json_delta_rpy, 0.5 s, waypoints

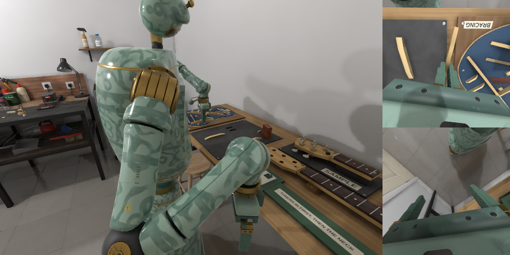R 241 -361 86, -1 1 -100, 18 98 1, 110. L 266 383 70, 0 -1 -100, -12 99 -1, 7. Base. Camera 101 -662 511, 7 90 -42, 99 -10 -4

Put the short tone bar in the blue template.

{"right": {"position": {"x": 0.2, "y": -0.1, "z": 0.0}}, "left": {"position": {"x": -18.9, "y": 73.5, "z": 0.8}, "rotation": {"roll": -0.1, "pitch": -0.1, "yaw": -32.6}, "grip": 0.00}, "base": {"forward": -0.1, "left": 0.1, "turn_left": 0.0}}
